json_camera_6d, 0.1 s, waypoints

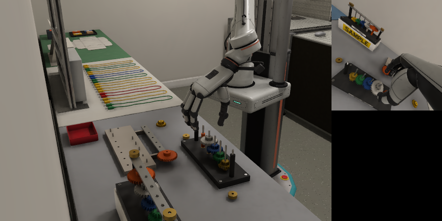R 144 42 1170, 0 92 39, -94 14 -32, 75, tips 22 19 177, 30 116 178, 6 115 178, -18 116 172, -39 118 155. Base. Camera 1452, -3 -92 -40
{"arm": {"position": [0.144, 0.042, 1.170], "rotation": [0.352, 0.366, -0.862, -0.936, 0.136, -0.324], "gripper": 0.075, "thumb": [0.022, 0.019, 0.177], "index": [0.030, 0.116, 0.178], "middle": [0.006, 0.115, 0.178], "ring": [-0.018, 0.116, 0.172], "little": [-0.039, 0.118, 0.155]}, "base": [0.000, 0.000, 0.000]}

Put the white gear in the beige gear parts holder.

{"arm": {"position": [0.152, 0.088, 1.191], "rotation": [0.354, 0.368, -0.860, -0.935, 0.149, -0.321], "gripper": 0.068, "thumb": [0.022, 0.024, 0.177], "index": [0.030, 0.110, 0.178], "middle": [0.006, 0.109, 0.178], "ring": [-0.018, 0.110, 0.172], "little": [-0.039, 0.113, 0.155]}, "base": [0.000, 0.000, 0.000]}
